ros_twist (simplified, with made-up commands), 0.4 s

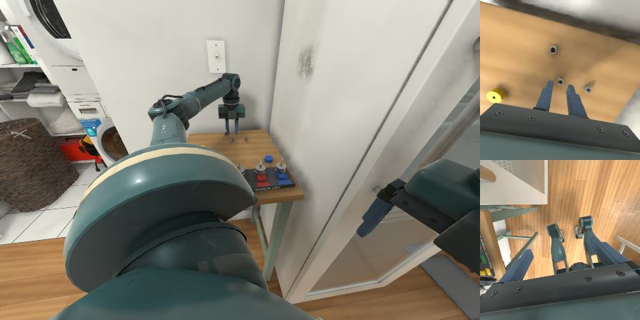R 283 56 167, 0 0 -100, 0 -100 0, 110. L 320 702 49, 0 0 -100, 95 -30 0, 27. Base. Head 65 36. Camera 67 79 378, 34 73 -59, 90 -43 0

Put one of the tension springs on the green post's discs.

right_twist: {linear: {x: 0.000, y: 0.000, z: 0.000}, angular: {x: 0.00, y: 0.00, z: 0.00}}
right_gripper: {position: 0.110}
left_twist: {linear: {x: 0.000, y: 0.000, z: -0.021}, angular: {x: 0.00, y: 0.00, z: 0.00}}
left_gripper: {position: 0.027}
cmd_vel: {linear: {x: 0.000, y: 0.000}, angular: {z: 0.000}}
head: {pan: 0.00, tilt: 0.00}
